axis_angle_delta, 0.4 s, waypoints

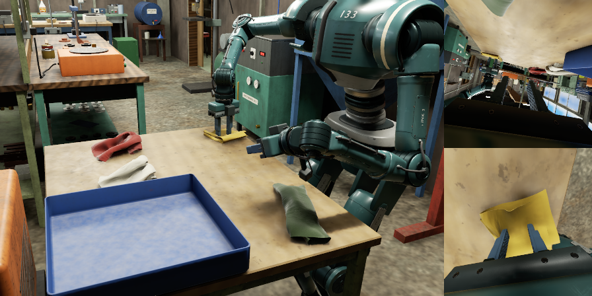R 303 -331 16, 0 0 -100, -97 -25 0, 40. L 398 109 135, 16 -89 -42, 98 18 -1, 40. Base. Camera 873 958 518, -37 -85 -37, -92 40 2

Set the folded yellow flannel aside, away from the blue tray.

right position: -2.8 -4.0 -0.2; rotation: -0.04 0.05 -1.00 10.9; gripper: 4.0
left position: 0.0 -0.1 -0.1
base: 0.0 0.0 0.0
